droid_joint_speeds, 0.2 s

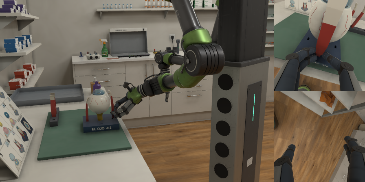R joints 0 7 87 0 -109 0, 538 -222 9, 42 0 -91, 91 0 42, 126, tips 0 -75 146, 12 74 147, -12 74 147. L joints -21 -45 118 -76 -41 -151, 290 337 68, 33 75 -57, 93 -35 8, 12, tips 0 15 145, 12 -16 147, -12 -12 145. Torso joints 739. Base. Camera -654 1074 448, 71 -66 -23, -68 -73 -2

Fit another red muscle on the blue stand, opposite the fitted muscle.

[0.00, 0.00, 0.00, 0.00, 0.00, 0.00, 0.00, 0.000, 0.000, 0.000, 0.000, 0.000, 0.000, 0.000, 0.000, 0.000, 0.05, 0.01, -0.05, -0.09, 0.07, 0.06, 1.00, 0.000, 0.000, 0.000, 0.000, 0.000, 0.000, 0.000, 0.000, 0.000, 0.000, 0.000, 0.000, 0.00]
